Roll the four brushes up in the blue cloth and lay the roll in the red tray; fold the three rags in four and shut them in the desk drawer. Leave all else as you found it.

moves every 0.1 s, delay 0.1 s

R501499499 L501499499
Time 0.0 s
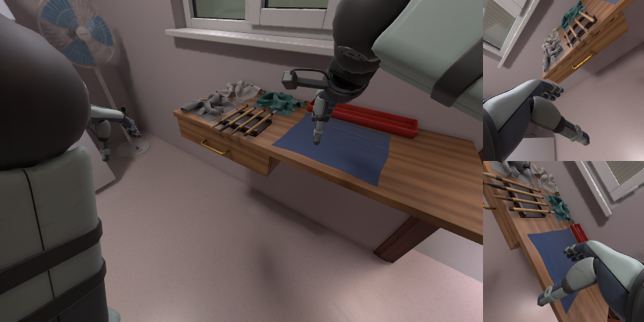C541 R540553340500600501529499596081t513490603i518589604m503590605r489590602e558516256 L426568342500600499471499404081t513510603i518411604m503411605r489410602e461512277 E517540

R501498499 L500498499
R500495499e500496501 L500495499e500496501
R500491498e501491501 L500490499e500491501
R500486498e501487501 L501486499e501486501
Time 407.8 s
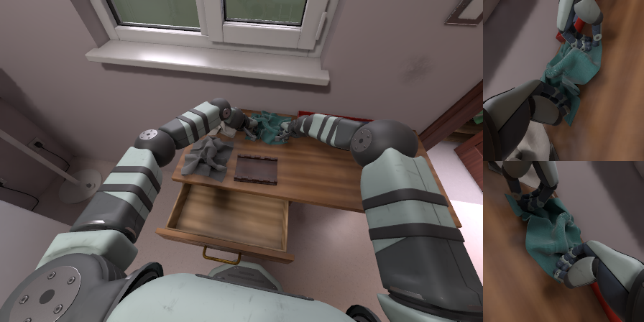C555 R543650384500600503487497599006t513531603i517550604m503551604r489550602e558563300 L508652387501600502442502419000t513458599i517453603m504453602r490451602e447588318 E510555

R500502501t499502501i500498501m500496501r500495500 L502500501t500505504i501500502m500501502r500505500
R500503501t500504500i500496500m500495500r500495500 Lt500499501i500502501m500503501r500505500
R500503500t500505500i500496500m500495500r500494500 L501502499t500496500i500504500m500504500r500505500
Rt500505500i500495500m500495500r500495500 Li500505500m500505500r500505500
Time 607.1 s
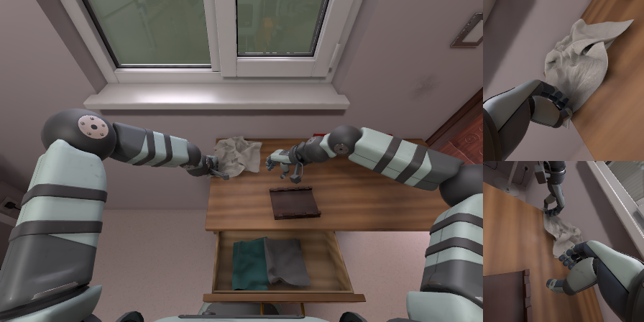C550 R529633349500600500429500571040t512513604i517565605m503566605r490566602e600571291 L471654361500600501489501401004t515463600i517449603m503445603r489444602e433553304 E500550

L499503498t499506502r500503500
L499504498t499504502i500498501m500501501r500503500
Lt499505501i500497501m500500501
Lt499505501
L499504497t499506502i500496501m500499501r500498500
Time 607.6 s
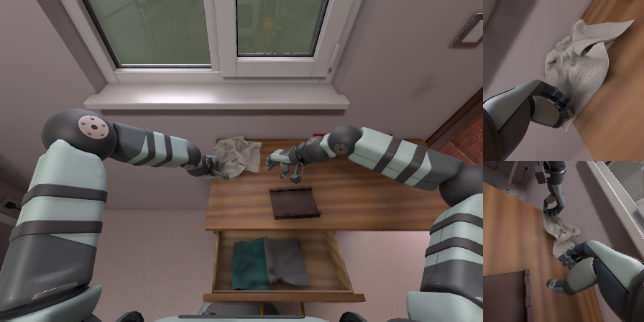C550 R529633349500600500429500571040t512513604i517565605m503566605r490566602e600571291 L471654361500600501489501401009t513469602i517448604m503446604r489450602e433553305 E500550

Lt499508502i501495501m500497501r500494500
L498503496t499509502i501494501m500496501r500493500
Lt499510502r500494500
Lt500510502i500496501m500497501r500497500
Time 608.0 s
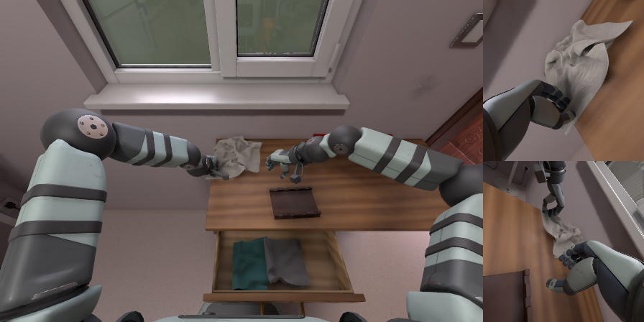C550 R529633349500600500429500571040t512513604i517565605m503566605r490566602e600571291 L471654361500600501489501401016t513473603i518444605m503444604r489444602e433553305 E500550

L499504498t500506501i500500501m500500501r500501500
L499504497t500498500i500501500r500505500
Lt501492498i500504499m500502499r500505500
Lt501487497i500506498m500503499r500504500
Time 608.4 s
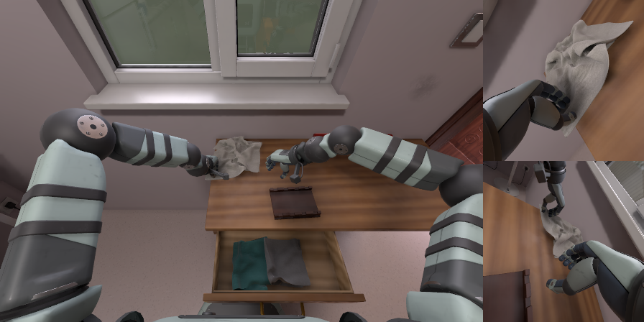C550 R529633349500600500429500571040t512513604i517565605m503566605r490566602e600571291 L471654361500600501489501401018t512474604i518444605m503443605r489445602e433553305 E500550

L498503497t502486496i499507498m500504499
Lt502482493i499510497m500506499
L499503497t502485493i500510497m500506499r500502500
L499503496t502486493i500510497m500505499r500502500
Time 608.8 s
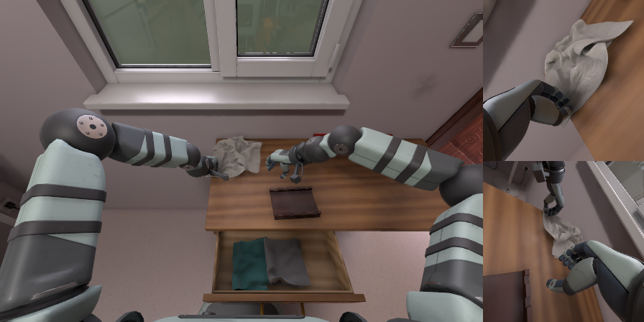C550 R529633349500600500429500571040t512513604i517565605m503566605r490566602e600571291 L471654360500600501489501401001t514462601i517449603m503448603r489448602e433553304 E500550

Lt502486493i500511497m501505499r500503500
Lt501488494i499510497
Lt501487494i499511497r500502500
Lt502485492i499512496m500504499r500502500
L498504496t502484492i500513496
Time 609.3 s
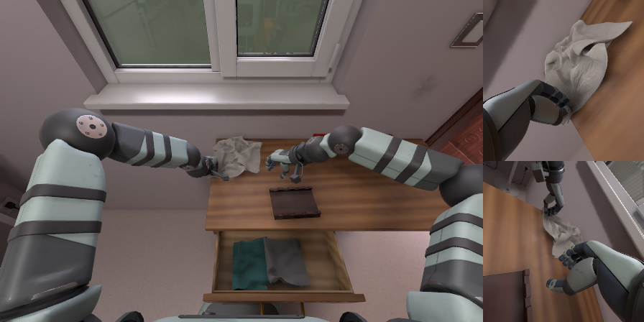C550 R529633349500600500429500571040t512513604i517565605m503566605r490566602e600571291 L471654360500600501489501401000t514461601i517450604m504451603r489451602e433553304 E500550

Lm500505498
L498503496t502483491r500501500
L499504496i499514495m500505498r500502500
L499504496
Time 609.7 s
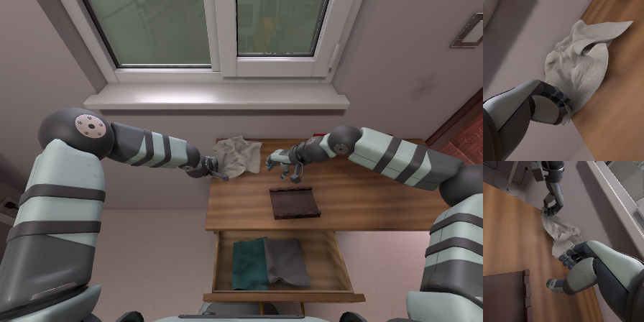C550 R529633349500600500429500571040t512513604i517565605m503566605r490566602e600571291 L471654360500600501489501401000t514461601i518450605m504452604r489453602e433552304 E500550

hold
Lt502482491m500505498
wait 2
Li498515494m500506498
L499504497
Lt502482490r500501500
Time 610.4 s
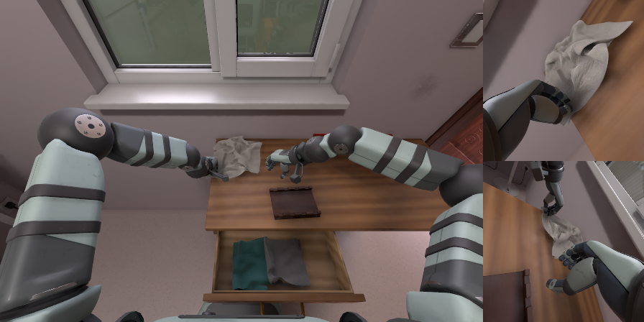C550 R529633349500600500429500571040t512513604i517565605m503566605r490566602e600571291 L471654359501600501489501401000t514461602i518450605m503452604r489454602e433552304 E500550

hold
hold
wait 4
L498498498
L497496496498500501500
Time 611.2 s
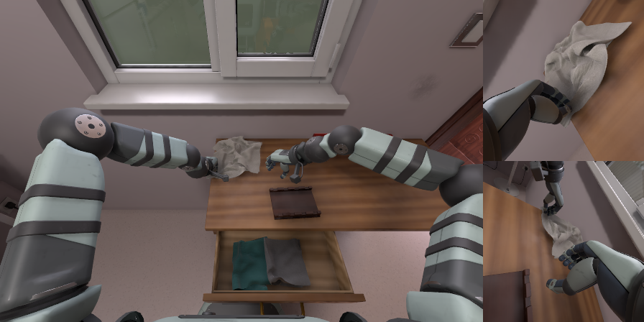C550 R529633349500600500429500571040t512513604i517565605m503566605r490566602e600571291 L471654359500600501489501401000t513461602i516450605m503452604r489455602e433552304 E500550

L498493496
L499489496
L499486496
L498485496499499501500
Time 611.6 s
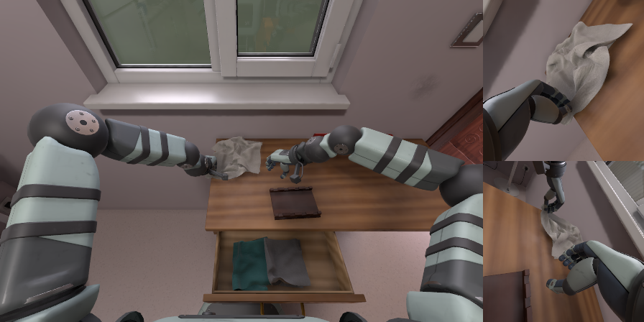C550 R529633349500600500429500571040t512513604i517565605m503566605r490566602e600571291 L470650358500600499489499401000t513461602i516450605m503452604r489455602e432550303 E500550

L498483495
L498481494500500500500
L497478493
L497475492
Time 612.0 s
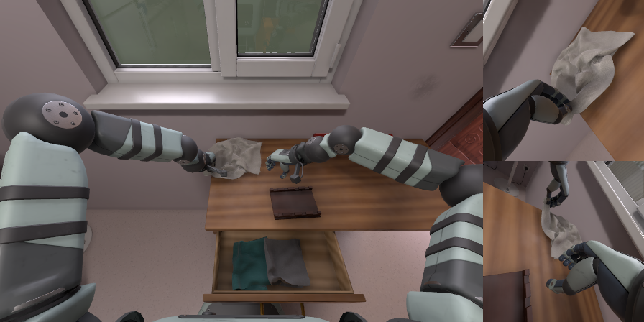C550 R529633349500600500429500571040t512513604i517565605m503566605r490566602e600571291 L470644356499600499490498401000t513461602i516450605m503452604r489455602e431544300 E500550

L497474491
L498474491
L498474491
L499475491
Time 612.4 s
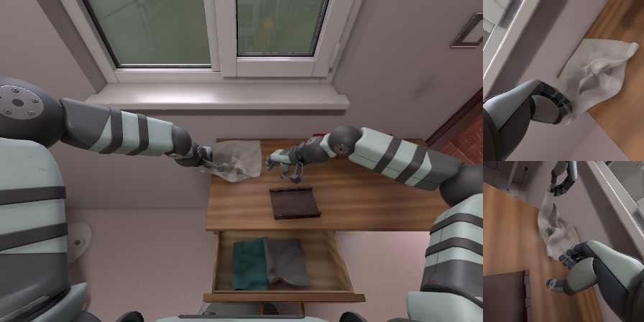C550 R529633349500600500429500571040t512513604i517565605m503566605r490566602e600571291 L469632353499600499490499401000t513461602i516450605m503452604r489455602e429536295 E500550

L499475492
L499476493
L499476493
L500476493e494490489
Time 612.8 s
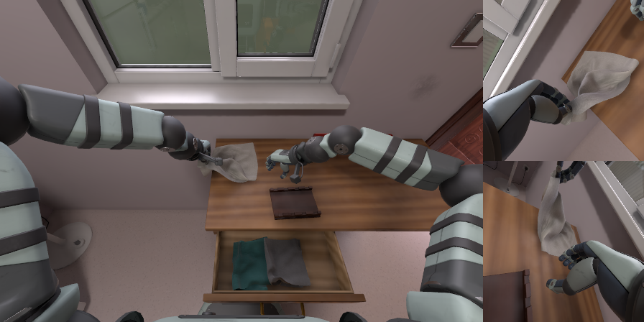C550 R529633349500600500429500571040t512513604i517565605m503566605r490566602e600571291 L468622350499600499490499401000t513461602i516450605m503452604r489455602e427529290 E500550

L500476493
L499476493
L500476493
L500478494
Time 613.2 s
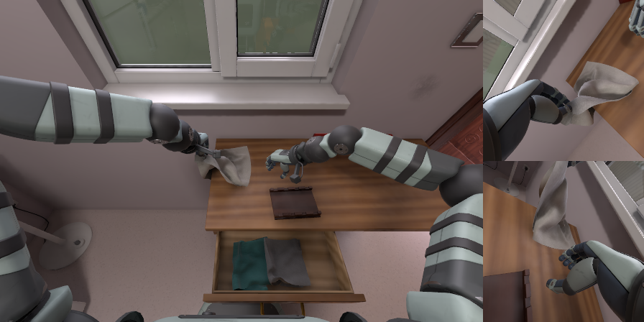C550 R529633349500600500429500571040t512513604i517565605m503566605r490566602e600571291 L469612347499600499490499401000t513461602i516450605m503452604r489455602e425524284 E500550

L500486496
hold
hold
hold
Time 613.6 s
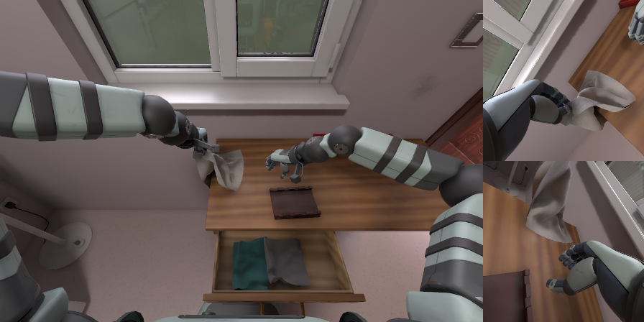C550 R529633349500600500429500571040t512513604i517565605m503566605r490566602e600571291 L469607346499600499490499401000t513461602i516450605m503452604r489455602e424521281 E500550

L499499499
hold
hold
hold
hold
